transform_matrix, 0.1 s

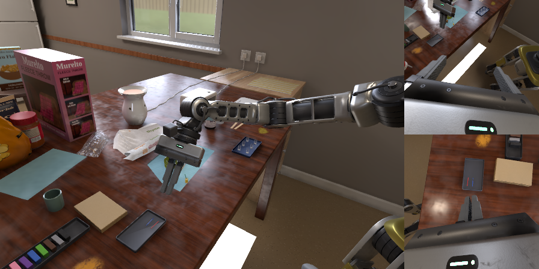R 559 -286 57, 39 45 -80, 86 -49 15, 4. L 418 88 250, -12 -78 -62, -96 25 -12, 110. Camera 601 158 447, -23 -85 -47, -97 23 6
right matrix: 0.324 0.860 0.394 0.559 0.746 -0.488 0.453 -0.286 0.582 0.147 -0.800 0.057; gripper: 0.004
left matrix: -0.248 -0.961 -0.120 0.418 -0.581 0.247 -0.776 0.088 0.775 -0.123 -0.620 0.250; gripper: 0.110

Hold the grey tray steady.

right matrix: 0.371 0.811 0.452 0.565 0.640 -0.576 0.509 -0.280 0.673 0.100 -0.733 0.050; gripper: 0.007
left matrix: -0.248 -0.961 -0.120 0.418 -0.581 0.247 -0.776 0.088 0.775 -0.122 -0.619 0.250
